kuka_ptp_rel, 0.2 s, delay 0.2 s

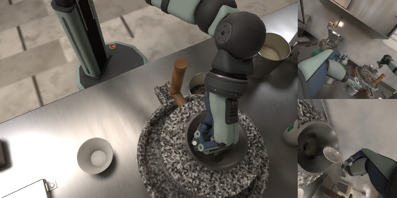R joints 112 16 -39 22 26 -65 -14, 582 -591 349, -43 -37 -82, 67 -74 -1, 0, tips 14 37 103, 15 45 106, 5 38 53, -8 28 53. L joints 138 38 22 98 -41 -14 27, 556 73 417, -16 -98 -12, -99 16 0, 81, tips 13 10 103, 18 -89 104, 3 -89 105, -11 -90 102. Torso joints 754. Camera 535 -717 768, -15 40 -91, 94 33 -1

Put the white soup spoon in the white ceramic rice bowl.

R: PTP_REL {A1 -0.10, A2 0.08, A3 -0.31, A4 -0.29, A5 -0.45, A6 -0.42, A7 0.28}
R: GRIP(0.5)
L: PTP_REL {A1 -0.06, A2 -0.04, A3 0.03, A4 -0.07, A5 0.00, A6 0.00, A7 0.03}
